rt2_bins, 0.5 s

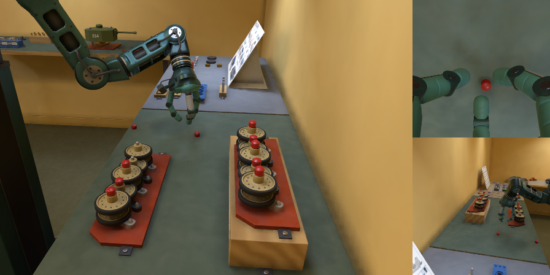R 462 140 91, 5 1 -100, -42 91 -1, 30, tips 0 -23 152, 20 12 152, -20 12 152. Base. Camera 598 -785 500, -7 89 -46, 100 9 2

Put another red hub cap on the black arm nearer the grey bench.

0 148 165 94 124 140 126 203 128 128 128 128 128 128 128 128 128 128 128 128
